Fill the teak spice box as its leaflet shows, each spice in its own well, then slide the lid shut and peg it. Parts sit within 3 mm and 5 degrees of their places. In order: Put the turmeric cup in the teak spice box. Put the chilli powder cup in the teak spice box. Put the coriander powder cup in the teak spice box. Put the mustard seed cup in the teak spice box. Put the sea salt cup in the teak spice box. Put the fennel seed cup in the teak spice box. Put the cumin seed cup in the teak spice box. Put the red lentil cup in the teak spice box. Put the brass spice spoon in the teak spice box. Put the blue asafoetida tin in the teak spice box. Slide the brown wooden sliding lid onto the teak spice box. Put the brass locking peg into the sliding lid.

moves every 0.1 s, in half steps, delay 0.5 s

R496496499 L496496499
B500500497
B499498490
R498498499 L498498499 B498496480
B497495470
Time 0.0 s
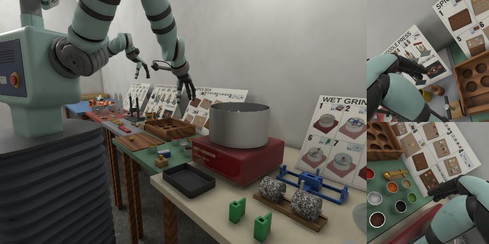C514 R501527443500600500551500586081t513490603i518589604m503590605e467435372 L443506534500600500449500414081t513510603i518411604m503410605e362482538

L499496494 B496494461
B496492452
B495490444
B494489437
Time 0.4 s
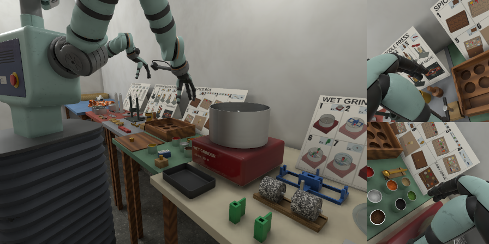C514 R502526440500600500553500585081t513490603i518589604m503590605e466435370 L445506532500600500447500415081t513510603i518411604m503410605e364482538

B493489432
B493488427
B492487424
B492487422
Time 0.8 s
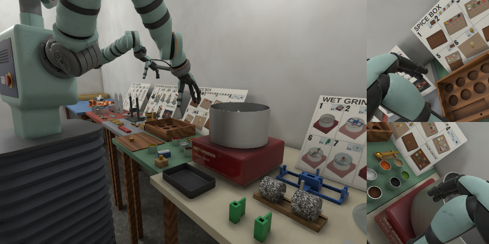C514 R504527419500600500563500577081t513490603i518589604m503590605e460435357 L460506518500600500437500423081t513510603i518411604m503410605e378482535

B492487422
B492487422
B492487424
B493488428
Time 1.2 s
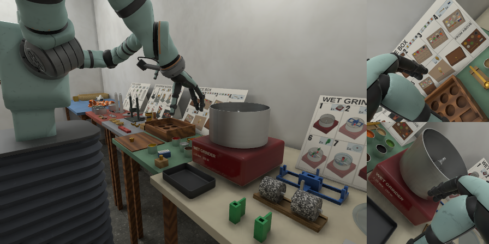C514 R501527385500600500578500562081t513490603i518589604m503590605e446435334 L479506491500600500422500438081t513510603i518411604m503410605e402482526

B494489433
B494490438
B494491445
B495492453
